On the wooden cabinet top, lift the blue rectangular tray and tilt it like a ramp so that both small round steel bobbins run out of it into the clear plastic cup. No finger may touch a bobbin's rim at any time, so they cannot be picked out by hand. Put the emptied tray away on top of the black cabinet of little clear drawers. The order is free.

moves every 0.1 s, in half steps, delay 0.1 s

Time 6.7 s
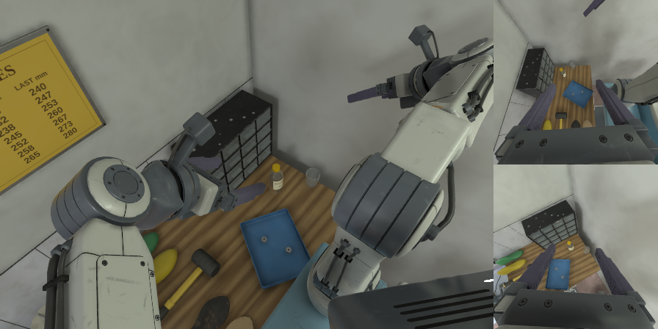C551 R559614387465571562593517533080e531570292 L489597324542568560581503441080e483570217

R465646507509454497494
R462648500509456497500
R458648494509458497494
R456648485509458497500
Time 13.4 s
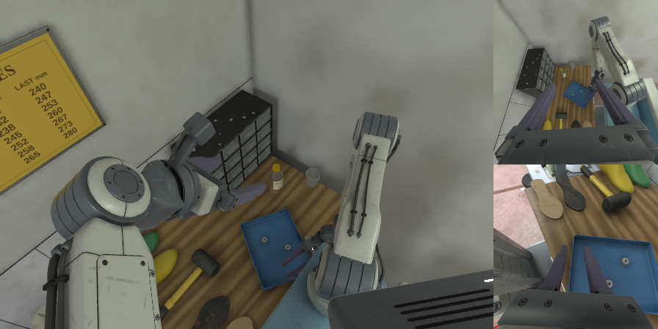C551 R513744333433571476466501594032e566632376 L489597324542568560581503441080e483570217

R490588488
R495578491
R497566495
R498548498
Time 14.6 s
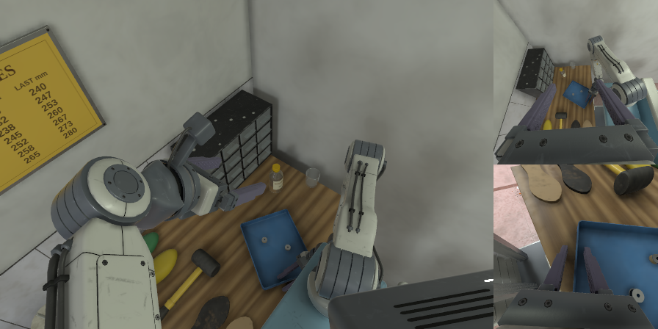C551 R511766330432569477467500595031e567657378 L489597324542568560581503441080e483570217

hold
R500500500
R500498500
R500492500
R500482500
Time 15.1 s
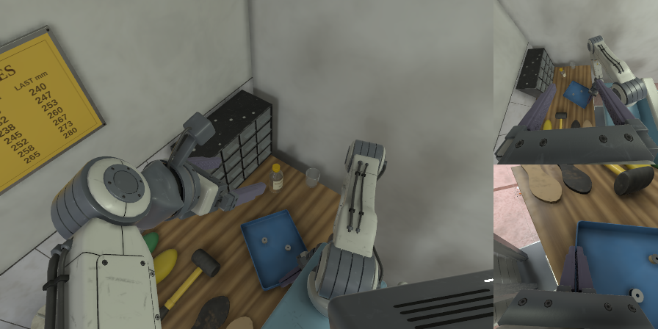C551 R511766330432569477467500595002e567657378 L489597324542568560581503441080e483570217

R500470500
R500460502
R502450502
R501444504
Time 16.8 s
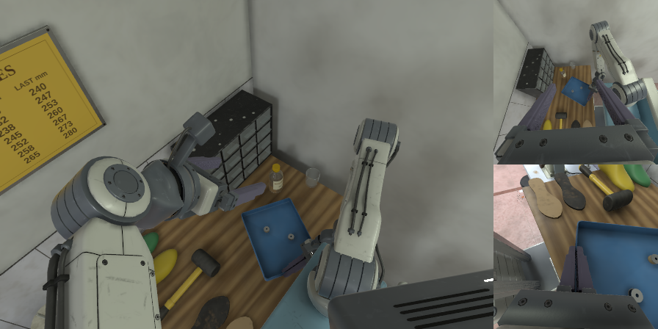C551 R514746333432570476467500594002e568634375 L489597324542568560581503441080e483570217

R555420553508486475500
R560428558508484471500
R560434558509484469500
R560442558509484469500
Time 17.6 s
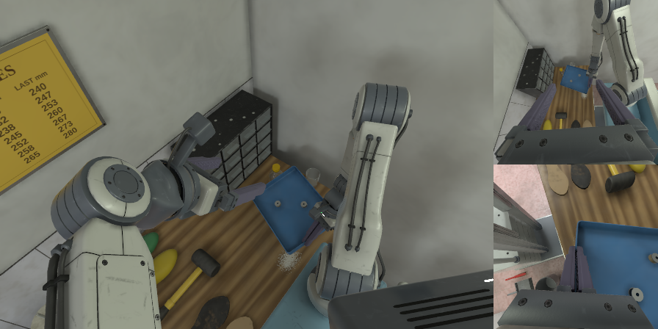C551 R532724350461588473452505588002e554595358 L489597324542568560581503441080e483570217

R587444582512478459500
R595444591513476455500
R601444596513474453500
R604446603514474451500
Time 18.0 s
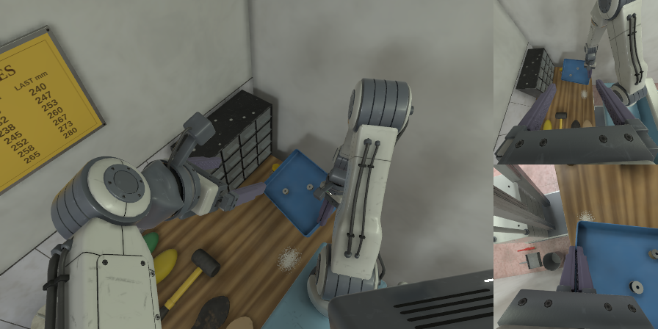C551 R545715363484595475443512582002e549587350 L489597324542568560581503441080e483570217

R607450605514472450500
R607454607514472448500
R609458608514470446500
R605464607514470446500
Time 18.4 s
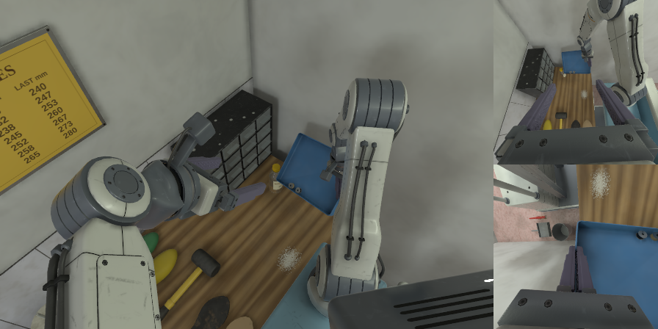C551 R565706382519597482436526573002e546586350 L489597324542568560581503441080e483570217

R603470605514468446500
R596478598514470448500
R587484590514470450500
R573490576513474455500
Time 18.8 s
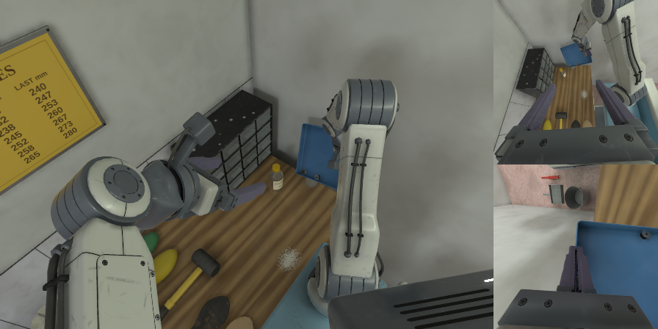C551 R581701399549587495435541564002e544591355 L489597324542568560581503441080e483570217

R559496564510478463500
R540500545508484473500
R526502528505488483500
R512502514
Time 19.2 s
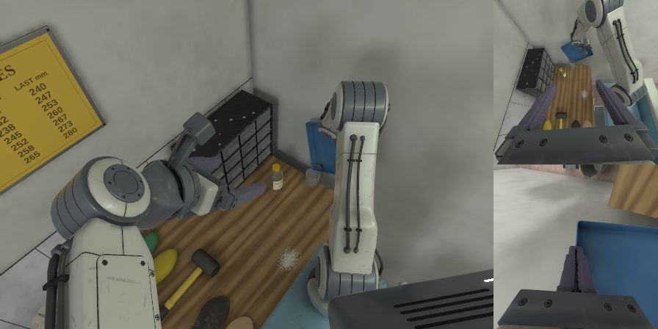C551 R590700408565576505437550560002e544595359 L489597324542568560581503441080e483570217

hold
hold
R500500500
hold
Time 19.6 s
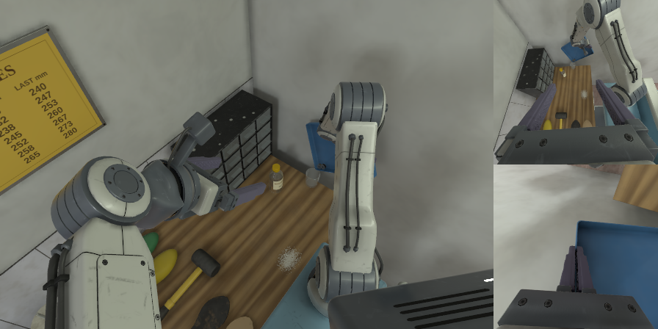C551 R592700410568573508437552558002e544596361 L489597324542568560581503441080e483570217

hold
R495498495505500497500
R487498492507500493500
R476498482514500486500
R465500476519500481500
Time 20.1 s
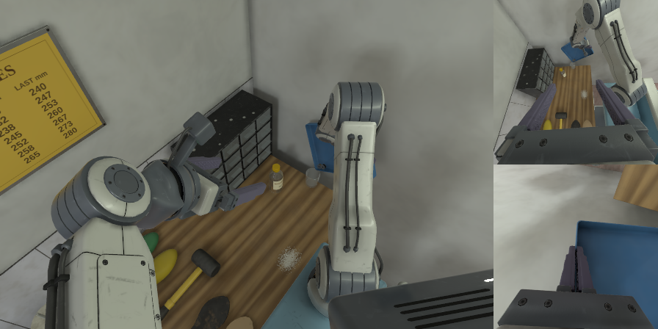C551 R591700410569571509439552559002e543596360 L489597324542568560581503441080e483570217

R456502471522500475500
R450504470524498473500
R448506468526500474500
R450508468526500474500
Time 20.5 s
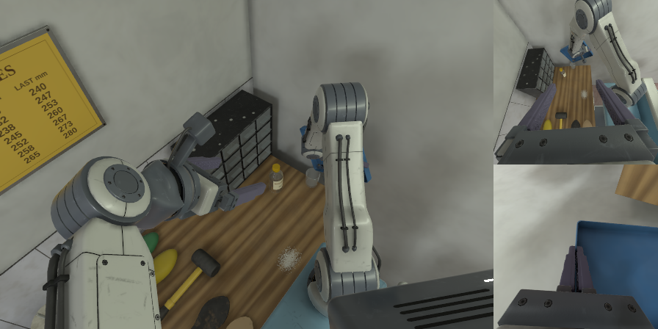C551 R584701405579559517446553565002e536597362 L489597324542568560581503441080e483570217

R456508469524500475500
R462508472521500479500
R469508475517500482500
R473508478515500484500
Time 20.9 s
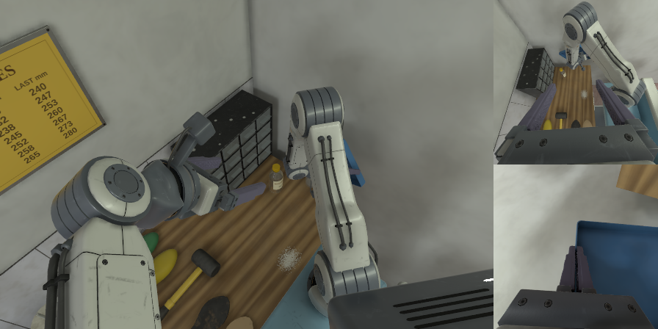C551 R577702400586545524453551572002e527602365 L489597324542568560581503441080e483570217

R475510478513500484500
R475510480515500484500
R477510478514500486500
R477510480514500486500
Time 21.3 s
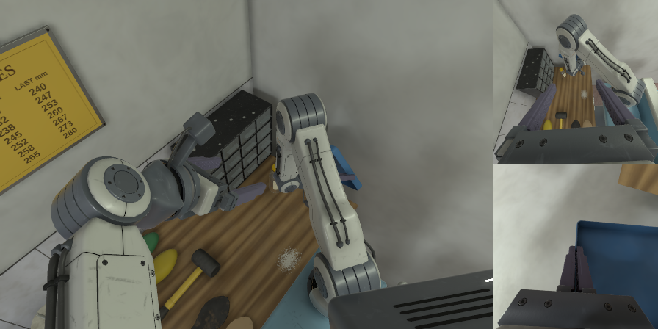C551 R573704397590535527457550576002e520608368 L489597324542568560581503441080e483570217

R477510480514500486500
R477510480514500486500
R477512480514500486500
R479512481512500486500
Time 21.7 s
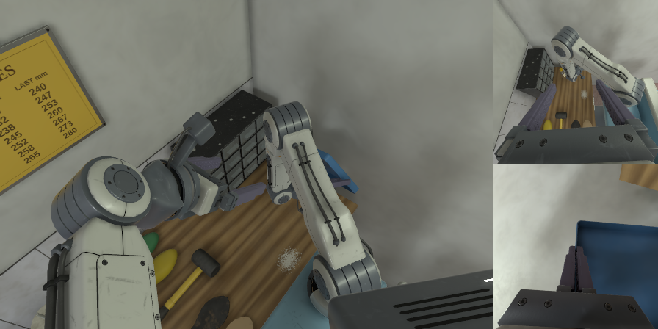C551 R568706393592524530462546580002e511617370 L489597324542568560581503441080e483570217

R480510483510500487500
R486508488508500489500
R491506493
R497502495505500497500
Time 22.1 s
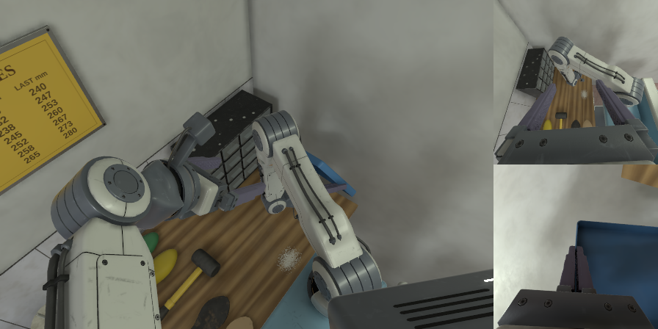C551 R566708391594517531465545582002e506623371 L489597324542568560581503441080e483570217

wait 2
R500500500
hold
R500492500
R498476500
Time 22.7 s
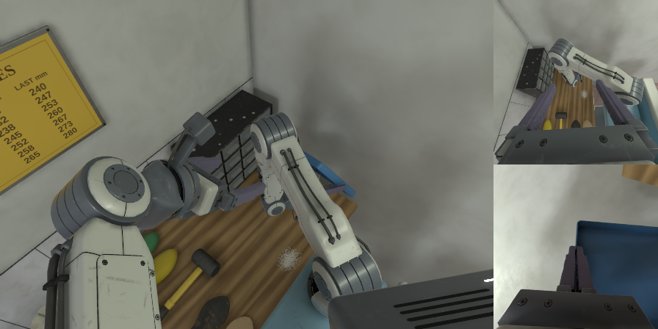C551 R565708390594516531465545582002e506624371 L489597324542568560581503441080e483570217

R493452503501502504500
R485426506504506511500
R476412511509510524500
R466410513511516534500
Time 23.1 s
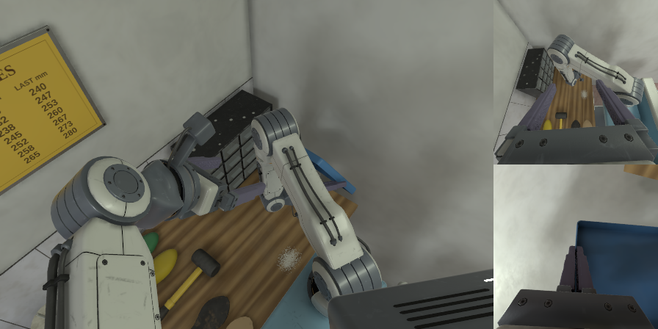C551 R564700391594519530465543583002e507612366 L489597324542568560581503441080e483570217

R453418517513522545500
R442426521516526551500
R429434526518528557500
R420440530519528560500
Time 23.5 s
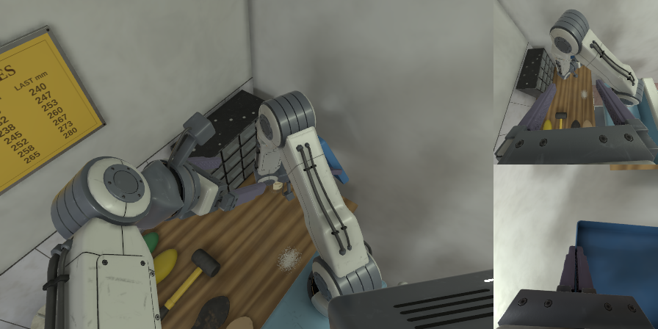C551 R558688393591537522466531589002e512596355 L489597324542568560581503441080e483570217

R409448537519528562500
R401454541519528564500
R394460544519530564500
R390464546519530564500
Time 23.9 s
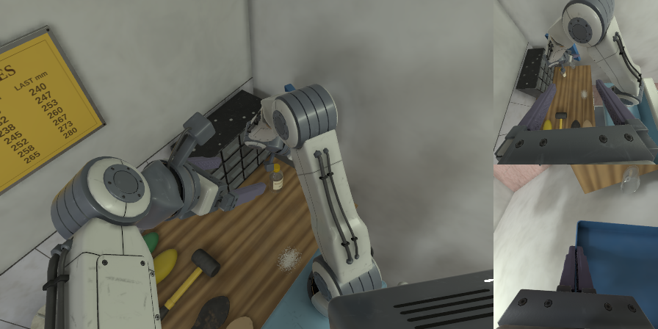C551 R542678399573567512476510597002e518584343 L489597324542568560581503441080e483570217

R385470549519530564500
R381476551519530562500
R379482552521530562500
R376486554519530562500
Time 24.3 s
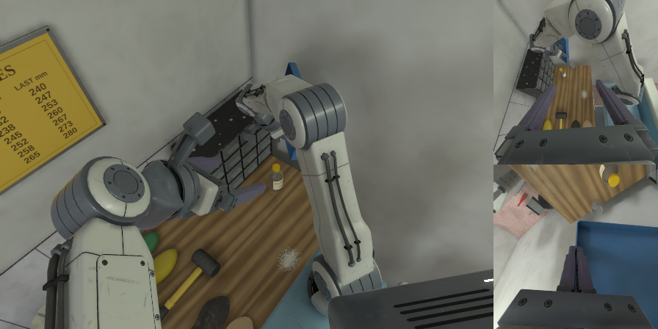C551 R523674407547588509493494600002e519583343 L489597324542568560581503441080e483570217

R374490556521530564500
R374494556519530564500
R374498558521530564500
R374500558519530564500
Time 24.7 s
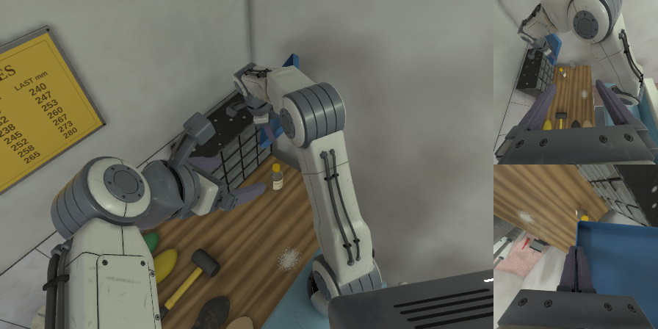C551 R502672416515598513514485598002e519585345 L489597324542568560581503441080e483570217

R376504558519530564500
R378508556519530564500
R380514556519530562500
R385518553519530562500
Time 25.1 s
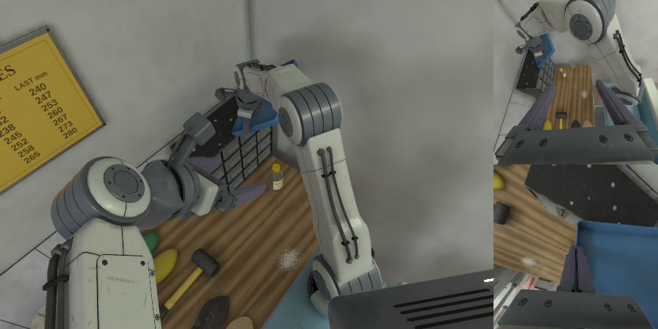C551 R484673424487597521533485593002e519587347 L489597324542568560581503441080e483570217

R395522551518528557500
R408522545516526553500
R426522537513522545500
R441522531513520536500
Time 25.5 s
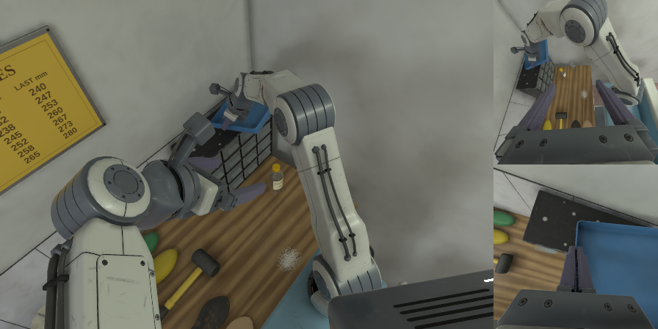C551 R466676433460585533551491585002e517590350 L489597324542568560581503441080e483570217

R454522525510516530500
R460520520508514526500
R465522519507512521500
R465526517506508515500
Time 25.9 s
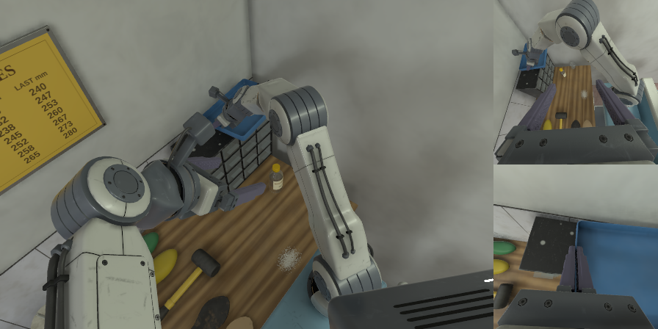C551 R456679438447573543561498579002e514594354 L489597324542568560581503441080e483570217

R467532517505506509500
R472536514
R480538509
R489538504
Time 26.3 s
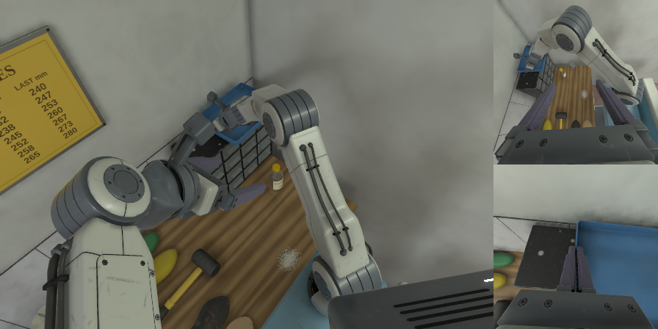C551 R451685441445569546564500577002e511599357 L489597324542568560581503441080e483570217

R496530501
R498524500
R500514500
R500508500
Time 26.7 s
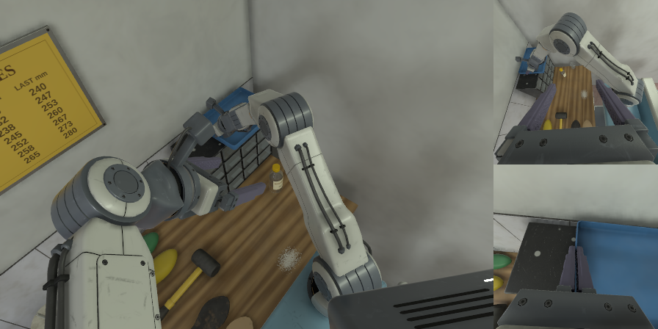C551 R450690441444569546564500577002e510601359 L489597324542568560581503441080e483570217

hold
hold
hold
R500502500498500500522
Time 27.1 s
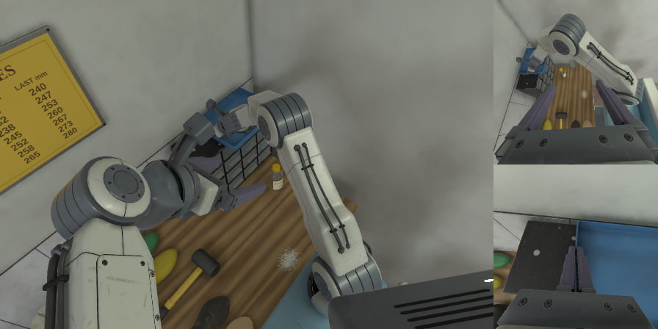C551 R450691441445569546564499577002e510601359 L489597324542568560581503441080e483570217

hold
R500500502
hold
hold
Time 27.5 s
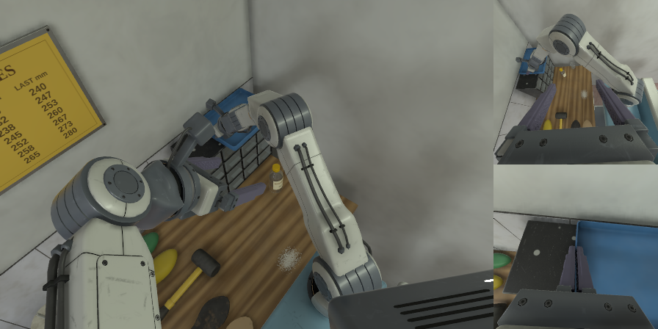C551 R450691441445570546564500577010e510601359 L489597324542568560581503441080e483570217

hold
R500494500
R500486498
R505468497
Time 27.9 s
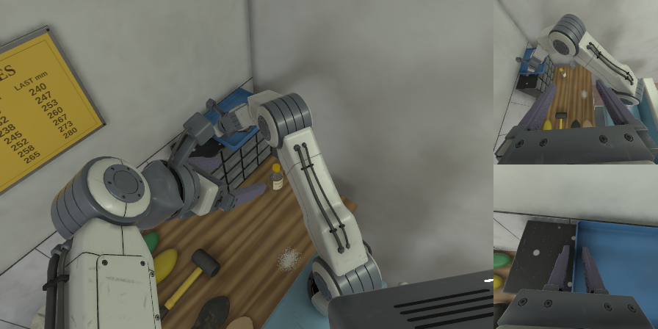C551 R450691441445570546564500577024e510601359 L489597324542568560581503441080e483570217

R510448489
R525432480500500500512
R544428462
R563438447500500500524
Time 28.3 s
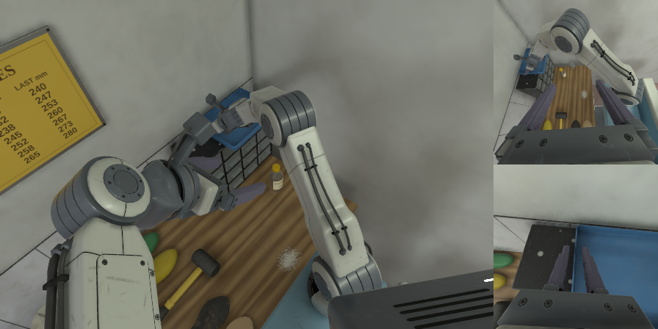C551 R451684440445570546564500577024e512597356 L489597324542568560581503441080e483570217

R576456437
R581472432500500500516
R584486430
R574494437500500500516
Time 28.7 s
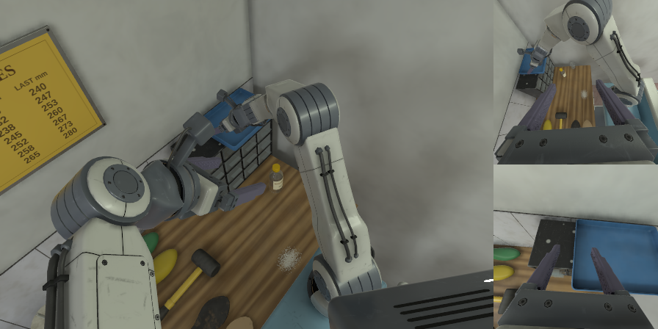C551 R463675431445569546564500577064e519586347 L489597324542568560581503441080e483570217

R558500450
R535502469
R519502485
hold
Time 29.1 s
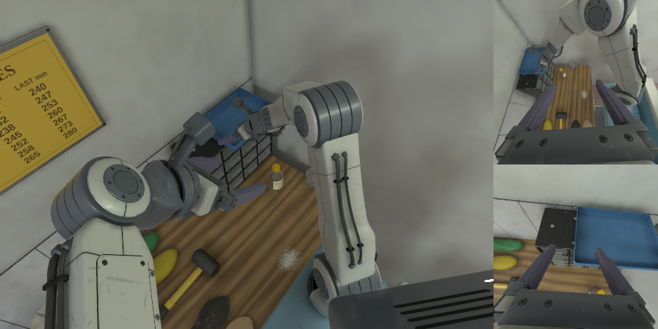C551 R473674422445569546564500577080e525581341 L489597324542568560581503441080e483570217

hold
hold
hold
hold
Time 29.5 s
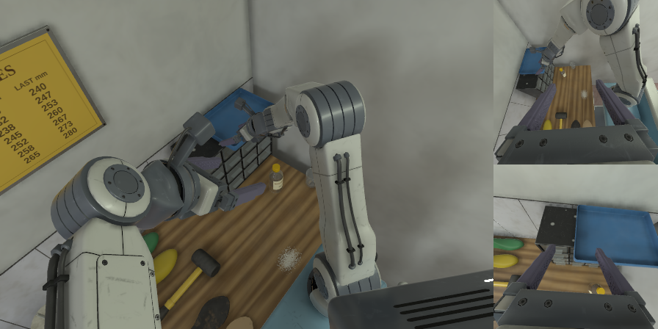C551 R474675421445569546564500577080e526581340 L489597324542568560581503441080e483570217

hold
hold
hold
hold
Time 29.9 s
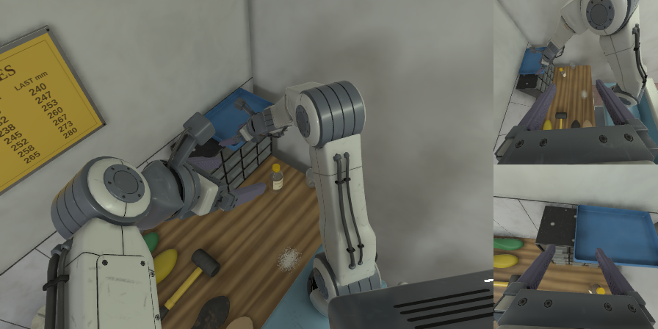C551 R474675421445569546564500577080e526581340 L489597324542568560581503441080e483570217

hold
hold
hold
hold
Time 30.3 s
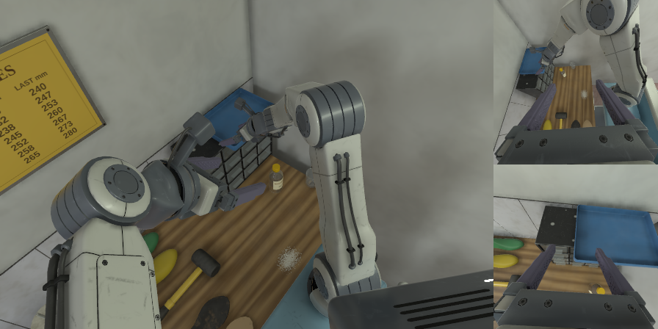C551 R474675421445569546564500577080e526581340 L489597324542568560581503441080e483570217

done
